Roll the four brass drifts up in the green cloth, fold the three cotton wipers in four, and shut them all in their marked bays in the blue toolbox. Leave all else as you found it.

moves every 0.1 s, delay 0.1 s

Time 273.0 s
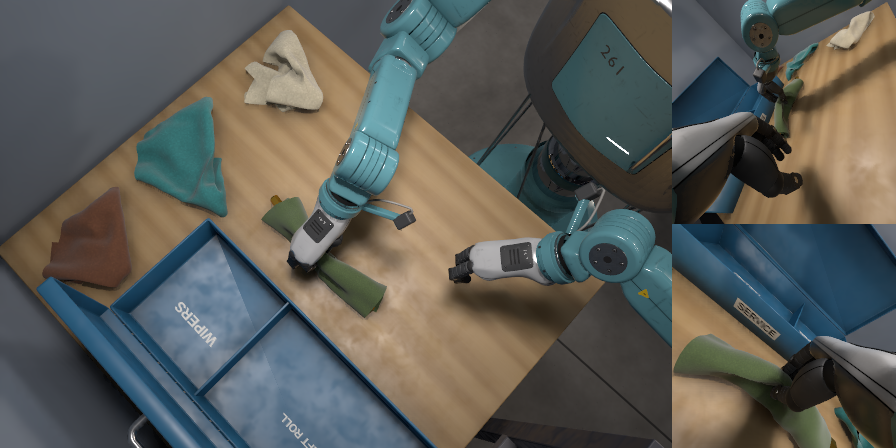C574 R496721301501600501424502435002t515539624i519556625m505556624e535688384 L558705291500600500600500502031t515476624i521430625m504430625e635659240

R500494500t500507498i501493498m500498500
R500494500t500508497i500492497
R501496500t500509497i500492497m500498499
R501497500t501510497i500491497
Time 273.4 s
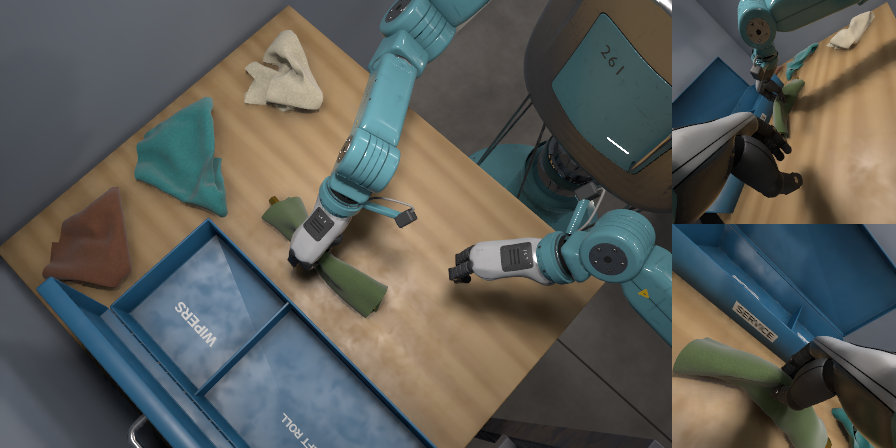C574 R496719301501600501424501435000t515540624i521555625m505555625e535688384 L558705291500600500600500502031t515476624i521430625m504430625e635659240

R500497500t501511497
Rt501512496i499490497m500497499
R500497500t501513495i499489496
Rt501514494i499488495m500496498
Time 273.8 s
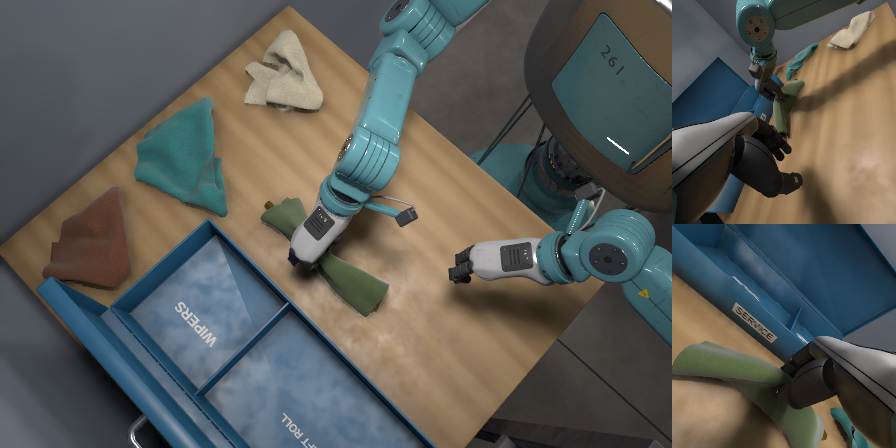C574 R496718301501600501424501435000t515540624i521555626m504554625e535687384 L558705291500600500600500502031t515476624i521430625m504430625e635659240

Rt502516494i499487495m500495498
hold
Rt502518493i499486494
Rt502519492i500485494m500495498
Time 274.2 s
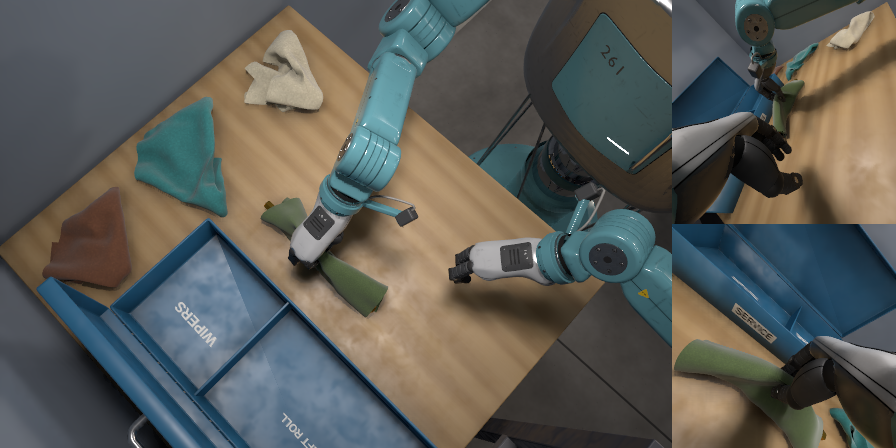C574 R496718301501600501424501435000t515540624i520555626m504553624e535687384 L558705291500600500600500502031t515476624i521430625m504430625e635659240

Rt502520492
Rt502521491i499484493
Rt502522490i497484493m501494497
Rt502523490i497483493
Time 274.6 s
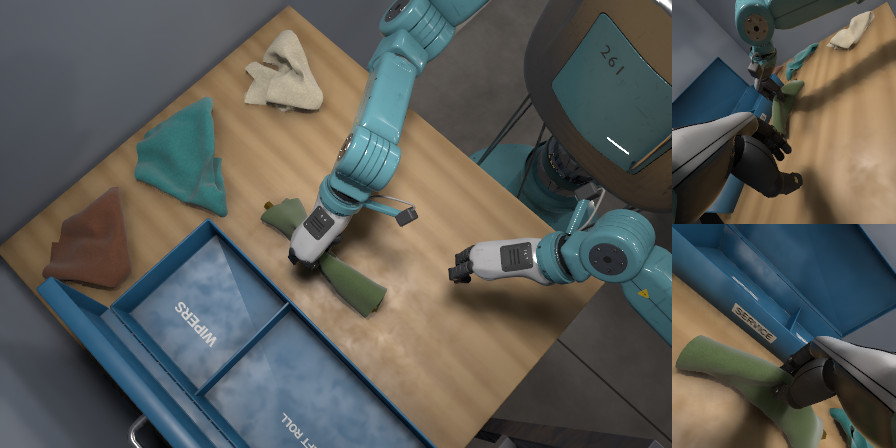C574 R496718301501600501424501435000t516540624i523555626m504553624e535687384 L558705291500600500600500502031t515476624i521430625m504430625e635659240

Rt502524489i498482492
Rt503525489i499481492m500494497
Rt502526488i497481491m500493496
Rt502527487
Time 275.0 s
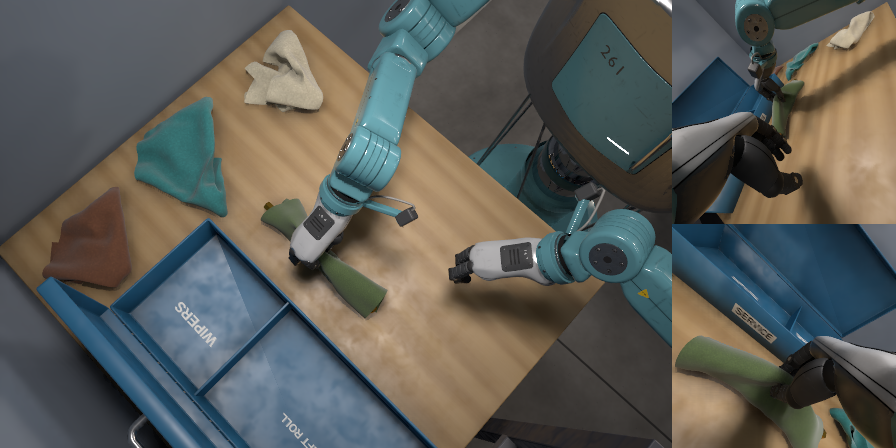C574 R496718301501600501424501435000t516540624i524554626m504552624e535687384 L558705291500600500600500502031t515476624i521430625m504430625e635659240

Rt503528486i497480490
Ri501478490m501492496
Rt505529485
Rt505530485i499477489
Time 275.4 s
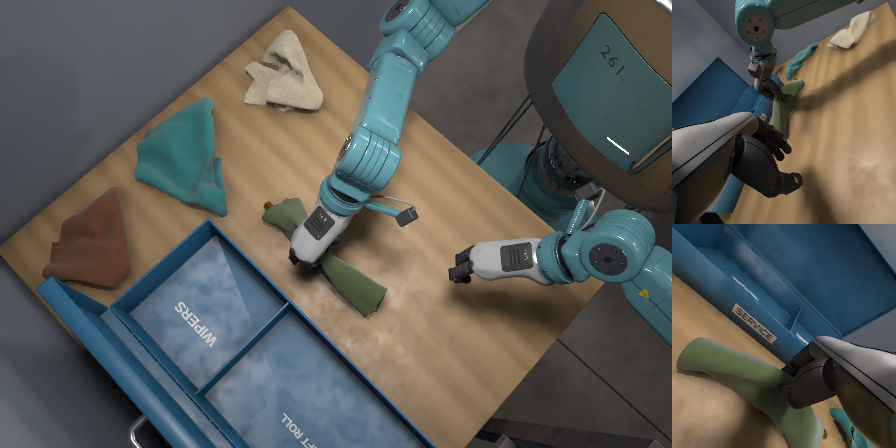C574 R496718301501600501424501435000t515541624i520554626m505552624e535687384 L558705291500600500600500502031t515476624i521430625m504430625e635659240

Rt505531484
Rt505532483i499476488m500491495
Rt505533483
hold
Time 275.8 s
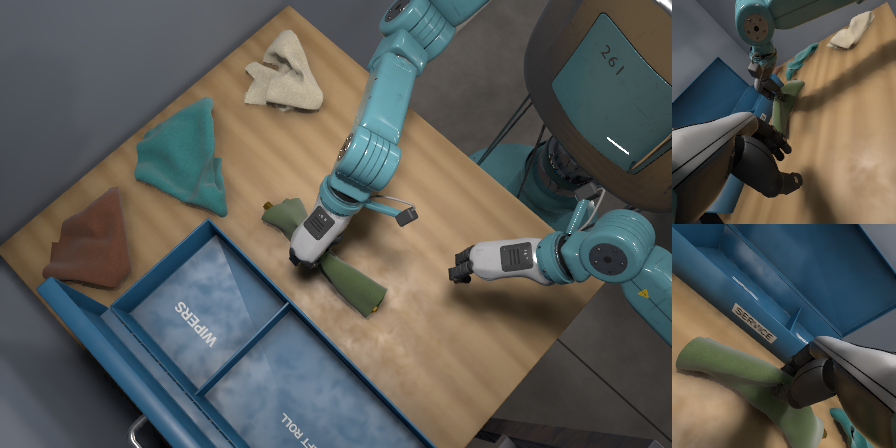C574 R496718301501600501424501435000t515541624i522554626m505552624e535687384 L558705291500600500600500502031t515476624i521430625m504430625e635659240

hold
hold
R501501500
R501502500
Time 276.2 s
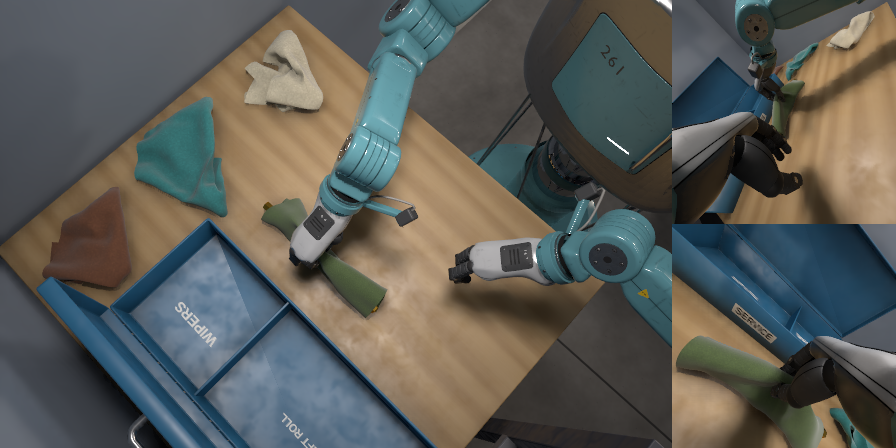C574 R496718301501600501424501435000t516541624i522554626m505552624e535687384 L558705291500600500600500502031t515476624i521430625m504430625e635659240

R501503499
R502504498
R503504497
R504503497
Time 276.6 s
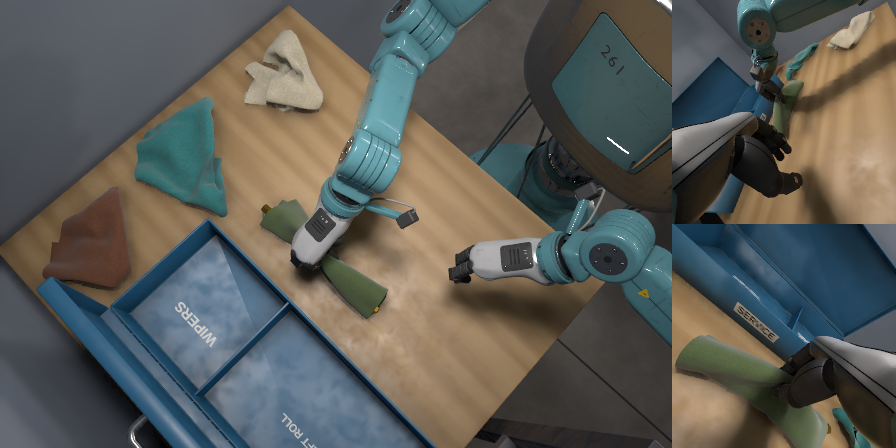C574 R497720300501600501424501435000t516541624i522554626m505552624e535688384 L558705291500600500600500502031t515476624i521430625m504430625e635659240

R506503495
R507502493
R508501492
R508500493
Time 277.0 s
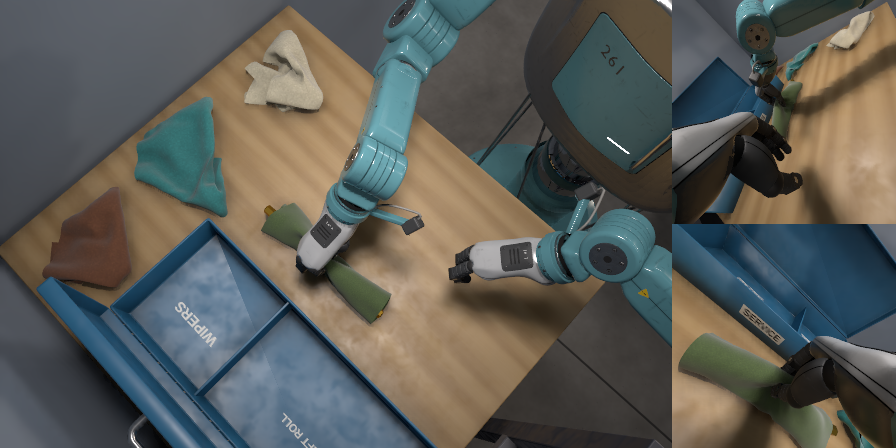C574 R500720298501600501424501435000t516541624i522554626m505552624e537688382 L558705291500600500600500502031t515476624i521430625m504430625e635659240

R508501493
R508501492
R509500492
R508500492
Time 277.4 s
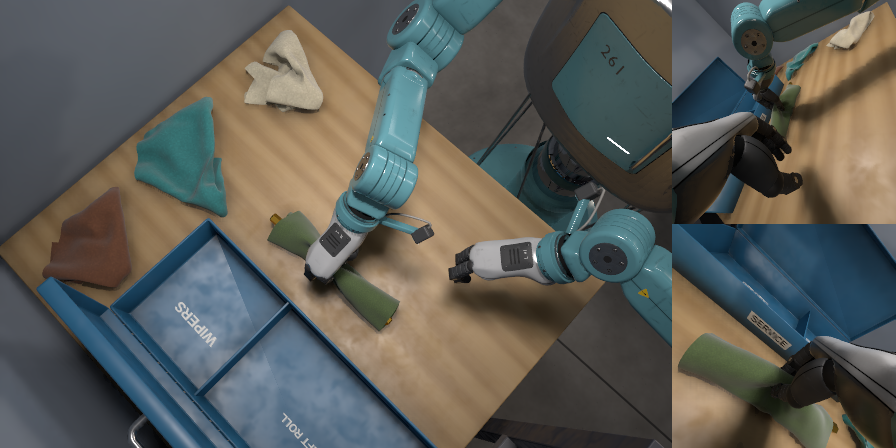C574 R503720295501600501424501435000t516541624i522554626m505552624e538688379 L558705291500600500600500502031t515476624i521430625m504430625e635659240

R508501493
R507501493
R506502495
R504503496
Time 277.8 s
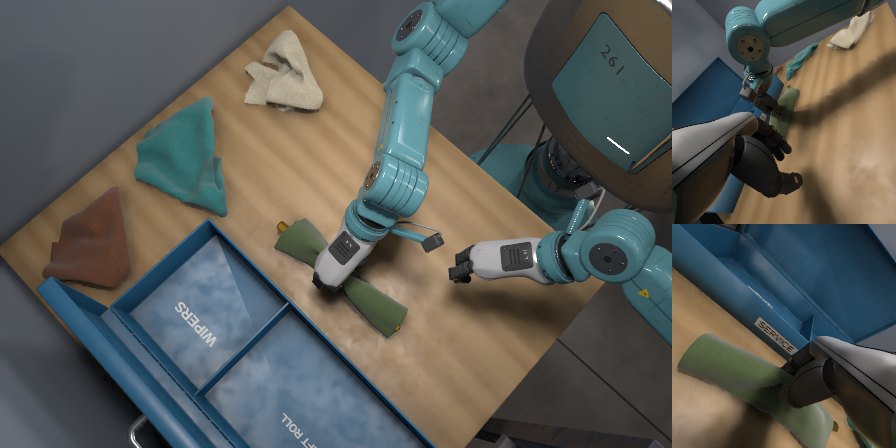C574 R506721292501600501424501435000t516541624i522554626m505552624e539688377 L558705291500600500600500502031t515476624i521430625m504430625e635659240

R503503497
R502504498t504532483
Rt503524489i498483492m499495497
Rt501506496i499496497m499503499
